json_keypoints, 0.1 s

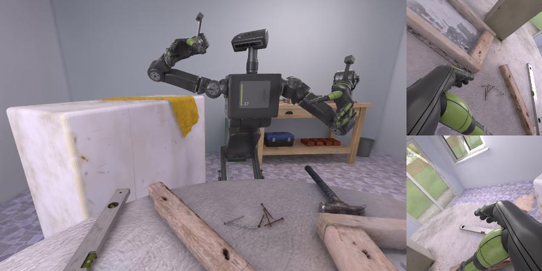R 398 -333 511, 88 26 -40, 28 -96 -2, 96, tips 15 -12 123, 21 106 124, 4 106 125, -13 107 122, -28 104 102. L 462 144 298, 13 -91 -40, -85 -31 42, 96, tips 15 12 123, 21 -106 124, 4 -106 125, -13 -107 122, -28 -104 102. Camera 1111 -287 395, -96 1 -27, 1 100 -2
{"right": {"points": [292.7, -364.8, 559.5, 382.1, -277.7, 512.9, 414.1, -389.2, 510.1], "thumb": [14.9, -12.0, 123.1], "index": [21.1, 105.6, 124.2], "middle": [3.9, 106.3, 125.3], "ring": [-12.6, 106.7, 121.6], "little": [-28.1, 104.3, 102.2]}, "left": {"points": [445.5, 252.9, 346.0, 412.2, 126.1, 322.1, 511.0, 162.4, 273.4], "thumb": [15.0, 12.0, 123.1], "index": [21.1, -105.6, 124.2], "middle": [4.0, -106.2, 125.3], "ring": [-12.6, -106.9, 121.5], "little": [-28.1, -104.4, 102.2]}}

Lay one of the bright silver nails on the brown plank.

{"right": {"points": [293.5, -365.4, 579.4, 383.0, -278.4, 532.8, 414.9, -389.9, 530.2]}, "left": {"points": [445.4, 253.0, 366.1, 412.1, 126.1, 342.3, 510.9, 162.4, 293.6]}}
